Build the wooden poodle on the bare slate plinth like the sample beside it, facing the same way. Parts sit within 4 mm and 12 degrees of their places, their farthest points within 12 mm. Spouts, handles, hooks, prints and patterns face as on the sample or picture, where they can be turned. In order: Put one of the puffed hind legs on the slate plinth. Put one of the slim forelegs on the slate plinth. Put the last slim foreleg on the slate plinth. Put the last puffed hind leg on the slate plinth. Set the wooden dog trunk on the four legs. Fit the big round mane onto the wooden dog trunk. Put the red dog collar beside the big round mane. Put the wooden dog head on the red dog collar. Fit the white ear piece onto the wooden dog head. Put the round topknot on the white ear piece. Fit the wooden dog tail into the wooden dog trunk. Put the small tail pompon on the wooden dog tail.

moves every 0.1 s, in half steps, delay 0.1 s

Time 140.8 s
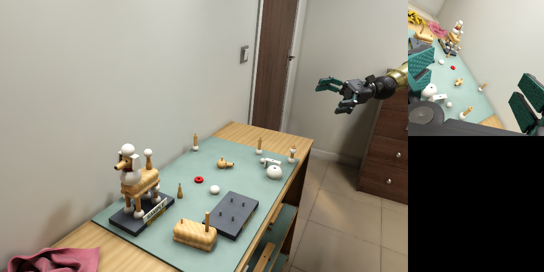C524 R609564479403506475475462589112e771526535

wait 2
R498498499
R495496503498502499500
R492494506497504501500e493500502
R487492508496506501500e491502503
R485492512494508500500e488502504
R483490513493510502500e485498506
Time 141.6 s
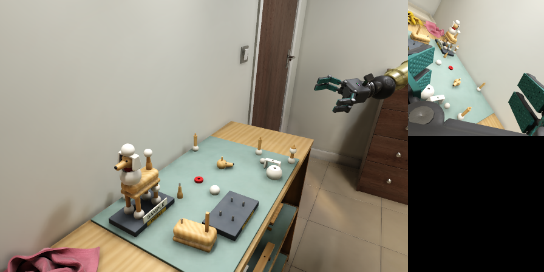C524 R607563480403505478478464591112e769525536

R480490516493512502500e481498506
R477490520494512500500e479500506
R475492523492514497500e479498506
R475494523491516497500e475500506
R475496523491518497500e473498506
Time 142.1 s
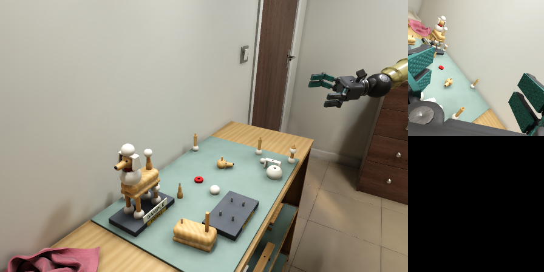C524 R601560486401505490489471595112e764525537

R472500526491520495500e470502509
R473504529490520492500e470504509
R476510528489520490500e468504508
R477516526489520488500e466502507
R477520524491520484500e464504507
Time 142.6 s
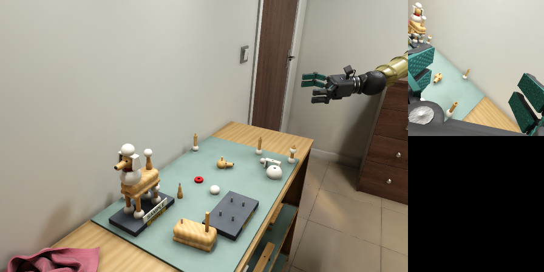C524 R594561494401511507505481598112e755526540

R480526521490520480500e464504507
R484532516490518480500e464504507
R488536511491518478500e463508509
R492540506490516473500e463512509
R496542499491512472500e464512507
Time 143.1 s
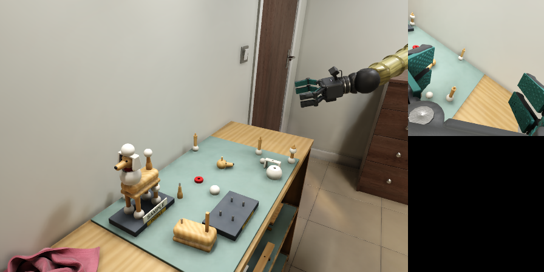C524 R589570499408531522519488597112e745528542

R500544494489510471500e465510505
R502544488489508471500e465512505
R506544483489506469500e465512505
R510540478489502469500e469512504
R513538473489500471500e472512503
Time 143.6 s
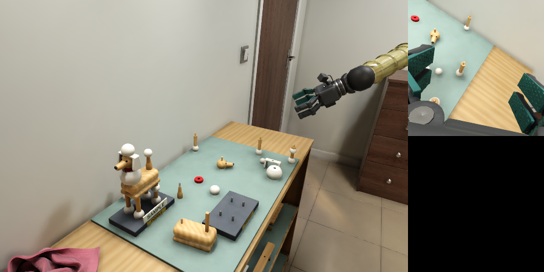C524 R590582496422558523523492597112e736532543

R514534471490498473500e472514503
R515530469490496473500e473516504
R515528469492496474500e473514504
R516524472491496478500e478510501
R516518472492496480500e484508503
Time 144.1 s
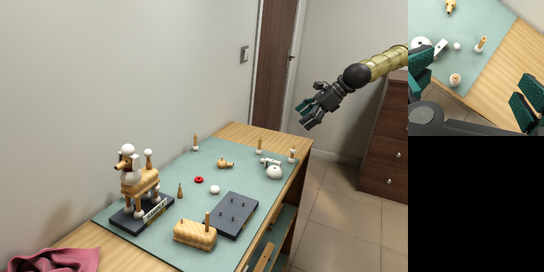C524 R594591488438577516519496598112e730535544

R513514475493494483500e483506501
R510510478494494485500e487508502
R508508482495496490500e491508501
R508506488496498492500e494502500
R504502493e499502502
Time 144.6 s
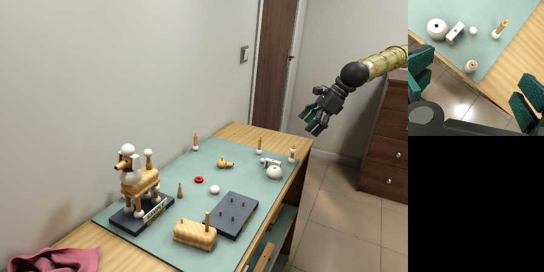C524 R598594482448585508515499599112e726537544

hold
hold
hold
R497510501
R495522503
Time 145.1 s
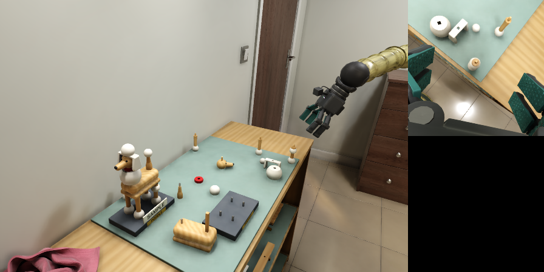C524 R598595482449586508515500599112e726538544

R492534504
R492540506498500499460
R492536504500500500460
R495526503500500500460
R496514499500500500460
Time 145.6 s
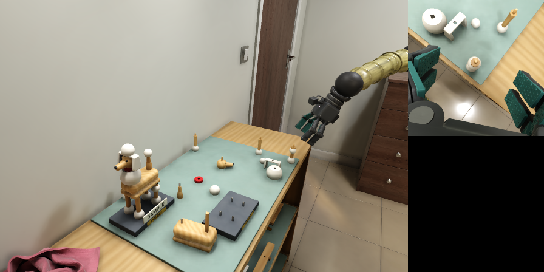C524 R596605483449586507515500599078e724542545

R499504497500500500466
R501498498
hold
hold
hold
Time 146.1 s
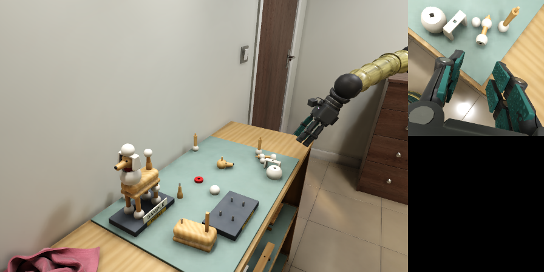C524 R596605483449586507515500599045e724542545

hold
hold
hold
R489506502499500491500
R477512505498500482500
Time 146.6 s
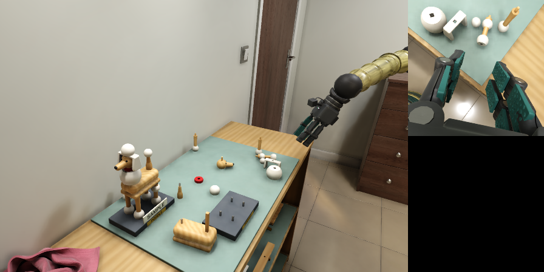C524 R595605484452587507515500599045e722541545

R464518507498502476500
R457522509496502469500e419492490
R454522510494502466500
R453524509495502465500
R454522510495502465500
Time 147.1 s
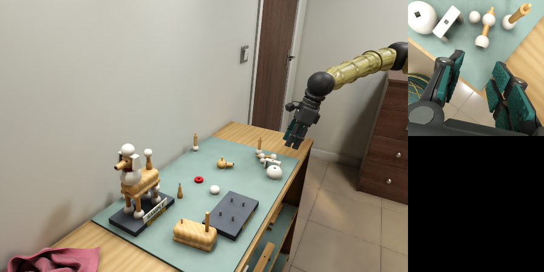C524 R584611486478598503516500599045e701538541

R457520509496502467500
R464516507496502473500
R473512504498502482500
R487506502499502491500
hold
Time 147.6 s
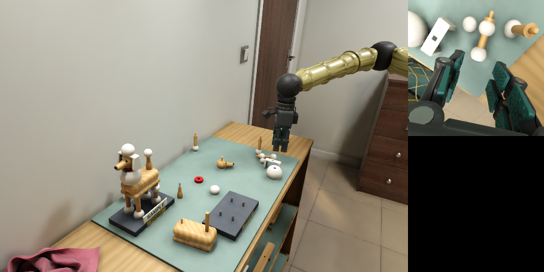C524 R576615488500600500518500598045e684538536

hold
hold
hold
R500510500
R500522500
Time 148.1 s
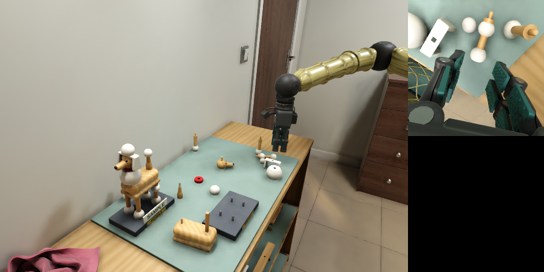C524 R576616488500600500518500598045e684539536

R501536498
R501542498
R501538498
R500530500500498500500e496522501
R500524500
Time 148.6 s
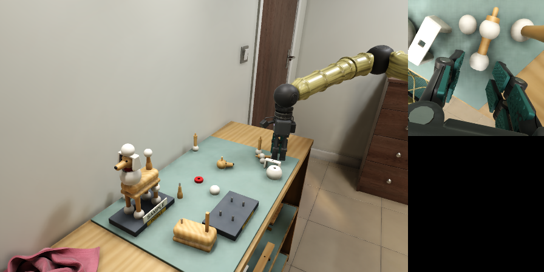C524 R576626488500600500517500598045e682543536

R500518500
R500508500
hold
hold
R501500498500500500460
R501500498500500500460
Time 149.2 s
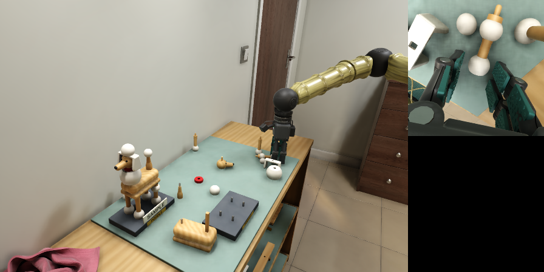C524 R576628488500600500517500599045e682545536

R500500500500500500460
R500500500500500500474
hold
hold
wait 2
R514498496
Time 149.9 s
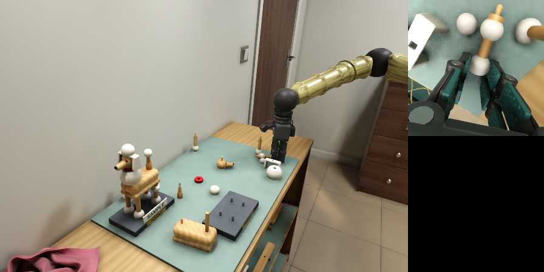C524 R576628488500600500517500599025e682545536

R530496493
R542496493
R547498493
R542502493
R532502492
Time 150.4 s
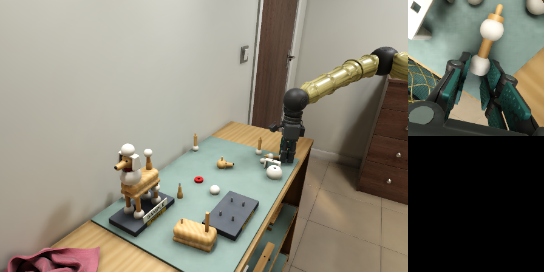C524 R586628486500600500517500599025e690544539

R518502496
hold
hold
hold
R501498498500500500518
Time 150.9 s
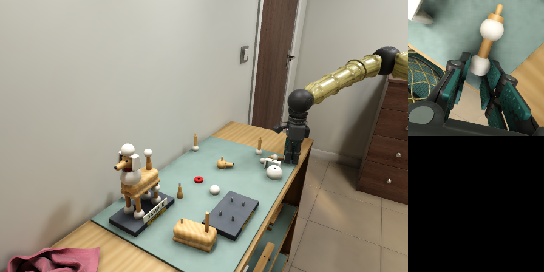C524 R588628486500600500517500599025e692544539

hold
hold
hold
hold
hold
R498488499
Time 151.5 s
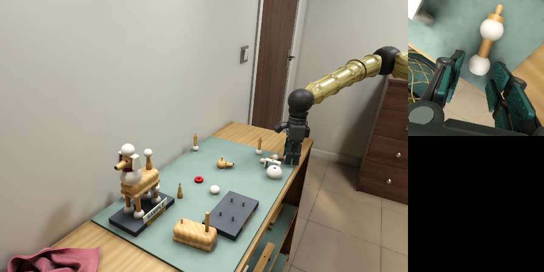C524 R589628486500600500517500599043e692543539

R496478501
R480472504e491496497
R462472506500502500500
R446476509
R442476510
